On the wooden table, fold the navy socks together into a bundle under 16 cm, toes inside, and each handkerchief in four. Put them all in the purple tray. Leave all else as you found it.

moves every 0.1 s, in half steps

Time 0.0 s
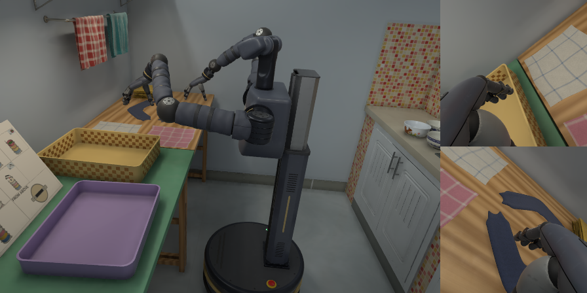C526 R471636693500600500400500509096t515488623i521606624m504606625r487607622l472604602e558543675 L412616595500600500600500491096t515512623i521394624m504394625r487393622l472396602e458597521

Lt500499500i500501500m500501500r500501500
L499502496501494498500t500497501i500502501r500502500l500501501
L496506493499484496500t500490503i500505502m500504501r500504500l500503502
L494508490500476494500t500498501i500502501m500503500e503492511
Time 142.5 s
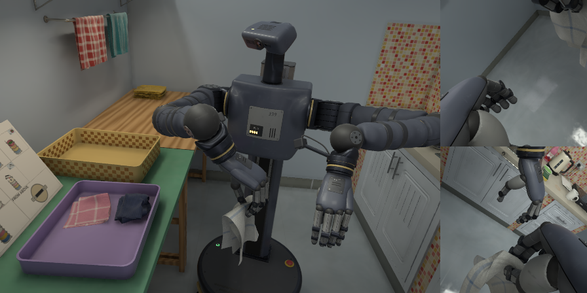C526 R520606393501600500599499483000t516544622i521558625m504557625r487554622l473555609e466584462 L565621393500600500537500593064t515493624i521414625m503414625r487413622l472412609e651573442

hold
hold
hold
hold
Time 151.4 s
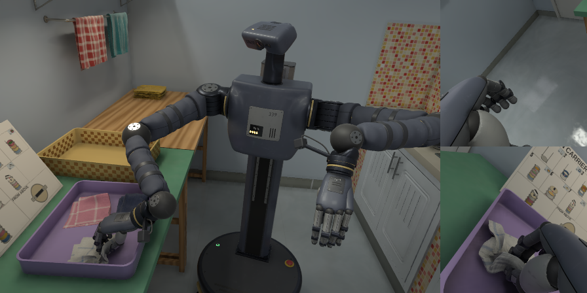C526 R429665413470595500405470503000t516544622i521558625m504557625r487554622l473555609e436609485 L565621393500600500537500593064t515493624i521414625m503414625r487413622l472412609e651573443

Rt500489501i500506500m500508500r500508499l500508500
Rt499480502i500512500m500513500r500518500l499515500
Rt500479502i500513501m500512501r500514500l500513500
R500500500i500509500r500510500l500509500
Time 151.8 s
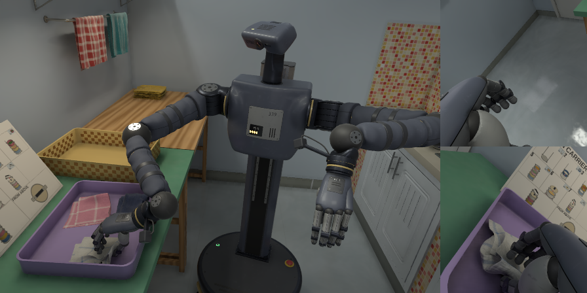C526 R430665413471596500404471503030t515525624i521570626m504570625r487570622l472570609e437609484 L565621393500600500537500593064t515493624i521414625m503414625r487413622l472412609e651573443

Rt500494500i500503500m500503500l501506500
hold
hold
hold
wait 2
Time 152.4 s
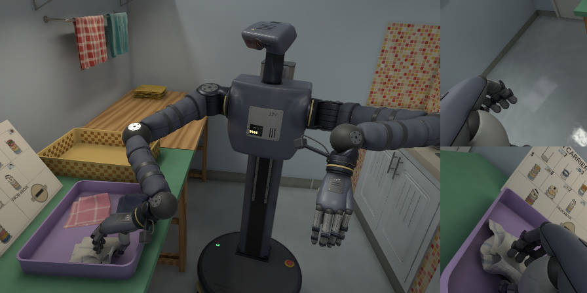C526 R430665413471596500404471503035t515522624i521571625m504572625r487572622l473574609e437609484 L565621393500600500537500593064t515493624i521414625m503414625r487413622l472412609e651573442

R506478500501500498500
R510456501500500492500t500496500i500504500m500504500r500504500l500504500
R508440500499500481500t500487500i500513500m500513500r500513500l500513500
R501438502499500473500t500480500i500521500m500518500r500519500l500517499
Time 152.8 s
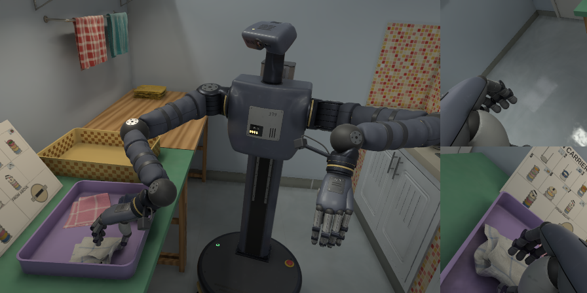C526 R432658413477597500403477503043t515518624i521576625m504576625r487576622l472579610e435606485 L565621393500600500537500593064t515493624i521414625m503414625r487413622l472412609e651573442

R496434501500500467500t500481500i500519500m500518500r500519500l500515498
R492432500500500467500t500488500e479464517
R490422499500500477500l500504498e485458511
R489416501499500487500m500502500e490460506
